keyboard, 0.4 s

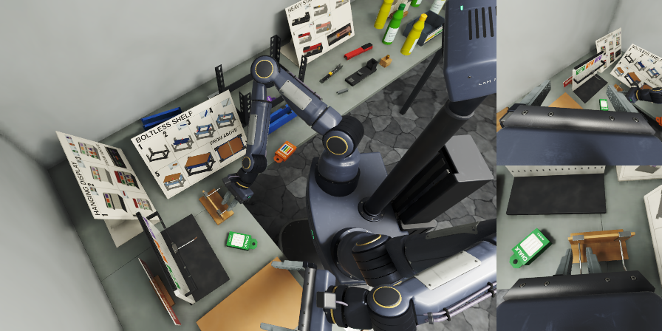R -117 1080 444, -49 79 -37, -61 0 79, 26. L 29 671 76, -84 50 19, 22 0 98, 110. Base. Camera 1149, -3 87 50, 100 3 0

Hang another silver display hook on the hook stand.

R> a3 f26 s2
